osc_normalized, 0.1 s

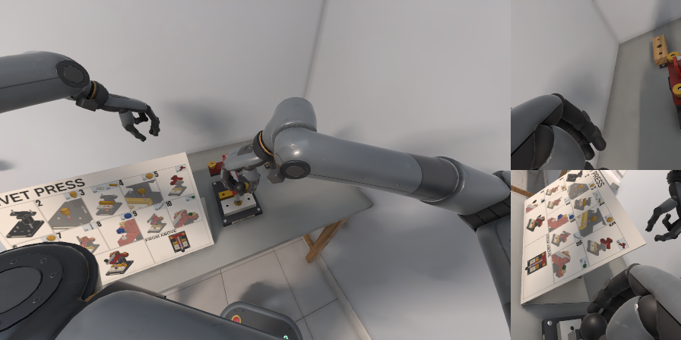R 389 121 984, 0 -1 -100, 9 100 -1, 34, tips 16 22 124, 26 72 125, 6 73 124, -13 41 58. L 482 451 1031, 0 0 -100, -94 33 0, 19, tips 17 -29 123, 25 -65 124, 6 -65 125, -13 -40 66. Base. Head 14 46. Camera 128 19 1334, 67 17 -72, 24 -97 0

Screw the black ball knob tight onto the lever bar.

[0.004, -0.001, 0.002, 0.001, -0.003, 0.314, 0.25, 0.000, -0.006, 0.000, 0.000, 0.000, 0.000, 0.000, 0.000, 0.000, 0.000, -0.003, 0.021, 0.000, 0.000, 0.000, 0.000, 0.000, 0.000, 0.60, 0.000, 0.000, 0.000, 0.000, 0.000, 0.000, 0.000, 0.000, 0.000, 0.000, 0.000, 0.000, 0.000, 0.000, 0.000, 0.000, 0.000]
